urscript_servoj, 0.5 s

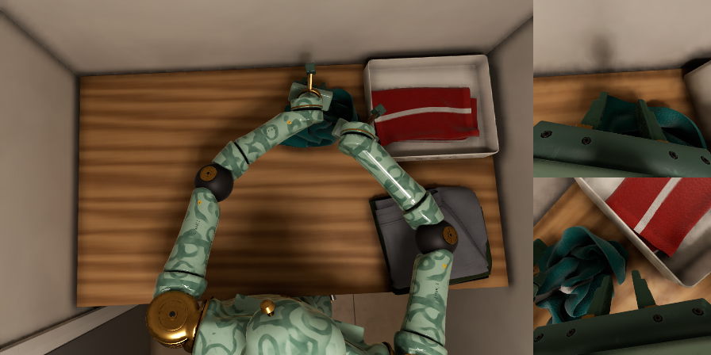R joints 84 11 -73 73 84 -110 -74, 655 -56 879, 35 -8 -94, -24 -97 -1, 31. L joints 82 8 -74 51 56 -69 -111, 775 84 853, 64 -1 -77, -1 -100 0, 45. Torso joints 262. Base. Camera 318 103 2025, 13 4 -99, 25 -97 0
servoj([1.4586, 0.1843, -1.2706, 1.2799, 1.4710, -1.9150, -1.2839]) # right
rq_move(183) # right
servoj([1.4279, 0.1344, -1.2967, 0.8987, 0.9702, -1.1969, -1.9391]) # left
rq_move(151) # left
set_torso([0.262])
set_base([0.000, 0.000, 0.0000])

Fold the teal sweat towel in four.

servoj([1.4108, 0.1790, -1.3071, 1.2938, 1.3343, -1.8296, -1.2712]) # right
rq_move(174) # right
servoj([1.4053, 0.1191, -1.3078, 0.8629, 0.9401, -1.1526, -1.9453]) # left
set_base([0.000, 0.000, -0.0005])
